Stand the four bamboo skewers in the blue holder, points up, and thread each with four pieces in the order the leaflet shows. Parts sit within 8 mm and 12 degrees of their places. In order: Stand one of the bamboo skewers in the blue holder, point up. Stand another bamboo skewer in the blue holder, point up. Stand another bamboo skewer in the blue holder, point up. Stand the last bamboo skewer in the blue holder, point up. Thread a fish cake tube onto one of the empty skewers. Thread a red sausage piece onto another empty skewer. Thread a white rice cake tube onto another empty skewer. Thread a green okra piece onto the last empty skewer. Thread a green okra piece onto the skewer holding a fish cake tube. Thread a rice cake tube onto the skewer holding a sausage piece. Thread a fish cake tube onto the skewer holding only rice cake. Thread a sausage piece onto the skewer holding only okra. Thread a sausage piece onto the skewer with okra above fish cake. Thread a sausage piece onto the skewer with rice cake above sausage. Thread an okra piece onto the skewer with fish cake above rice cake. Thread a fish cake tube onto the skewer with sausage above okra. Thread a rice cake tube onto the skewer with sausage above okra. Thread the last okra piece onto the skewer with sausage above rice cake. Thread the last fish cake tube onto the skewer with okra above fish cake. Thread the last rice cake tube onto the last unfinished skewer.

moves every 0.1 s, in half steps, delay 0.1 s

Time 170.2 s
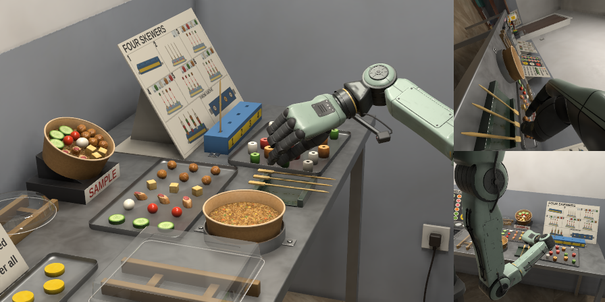C523 R526656606438576520440470426004t519540649i521572650m508553589r486549579e629636554

R512506473524474494500
R512506473524474494500
R512506473522476492500
R510504475522476492500
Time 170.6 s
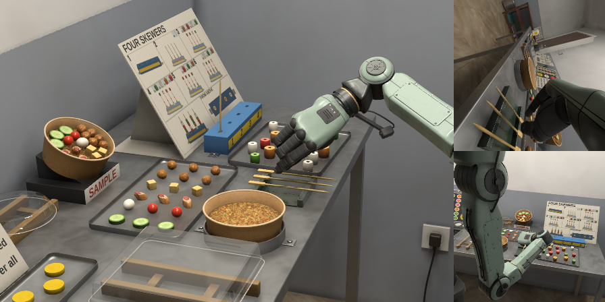C523 R528657601437575522453487413004t519540649i521572650m508553589r486549579e629636553

R508504481518482494500
R506502487511488496500
R502502491505492497500
hold
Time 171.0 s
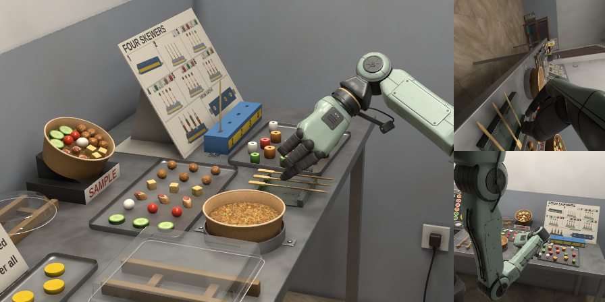C523 R530658596437574523465500406004t519540649i521572650m508553589r486549579e629636553

R500500500501498498500
R501500498
hold
hold
